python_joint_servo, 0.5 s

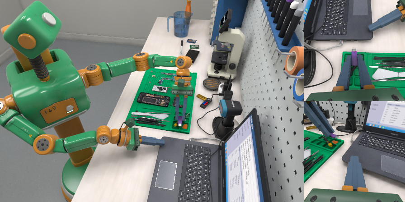R joints 65 -20 -73 56 -138 30 15, 426 287 791, 41 83 -38, 90 -44 0, 0. L joints 94 84 -76 61 -67 88 -59, 383 413 820, 46 -37 -81, -63 -78 0, 16. Torso joints 585. Camera 833 9 1514, -61 36 -70, 54 84 -3
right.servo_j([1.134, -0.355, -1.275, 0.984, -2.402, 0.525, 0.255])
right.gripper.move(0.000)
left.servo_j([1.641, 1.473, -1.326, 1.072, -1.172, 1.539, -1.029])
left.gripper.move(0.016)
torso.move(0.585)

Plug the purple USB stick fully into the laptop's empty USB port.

right.servo_j([1.144, -0.375, -1.288, 0.933, -2.359, 0.533, 0.225])
left.servo_j([1.571, 1.354, -1.357, 0.996, -1.138, 1.474, -1.096])
left.gripper.move(0.000)
